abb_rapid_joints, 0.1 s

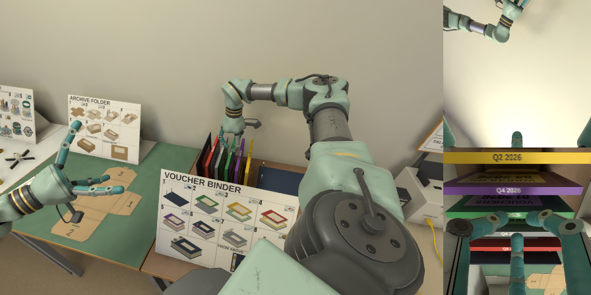R joints 94 72 -108 78 -113 91 70, 457 -564 200, 0 0 -100, 3 100 0, 26, tips 0 -21 146, 18 11 146, -18 11 146. L joints 75 18 -90 75 -13 44 35, 544 -148 361, -8 -100 0, 50 -4 -87, 142, tips 0 109 127, 95 -55 129, -95 -55 129. Torso joints 477. Base. Head -49 40. Camera 83 -67 722, 50 -57 -65, -75 -66 0
T_ROB_R: MoveAbsJ [94.3,72.1,-108.5,78.1,-112.8,90.7,69.9], vmax, fine, tool0;
T_ROB_R: g_MoveTo 26.4;
T_ROB_R: Set_thumb [0.0,-21.3,146.4];
T_ROB_R: Set_index [18.4,10.6,146.4];
T_ROB_R: Set_middle [-18.2,10.5,146.4];
T_ROB_L: MoveAbsJ [75.0,18.4,-90.0,74.6,-13.5,44.5,34.7], vmax, fine, tool0;
T_ROB_L: g_MoveTo 142.1;
T_ROB_L: Set_thumb [0.0,108.6,127.2];
T_ROB_L: Set_index [95.3,-55.2,128.7];
T_ROB_L: Set_middle [-95.4,-55.2,128.7];
Set_torso [477.4];
Set_base [0.0,0.0,0.0];
Set_head [-48.9,40.3];

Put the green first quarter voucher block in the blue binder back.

T_ROB_R: MoveAbsJ [92.1,71.5,-108.3,77.0,-111.8,88.3,70.4], vmax, fine, tool0;
T_ROB_R: g_MoveTo 27.3;
T_ROB_R: Set_thumb [0.0,-22.1,146.8];
T_ROB_R: Set_index [19.0,10.8,146.6];
T_ROB_R: Set_middle [-18.8,10.8,146.6];
T_ROB_L: Set_thumb [0.0,109.1,127.5];
T_ROB_L: Set_index [94.9,-54.8,129.0];
T_ROB_L: Set_middle [-94.9,-54.8,129.0];
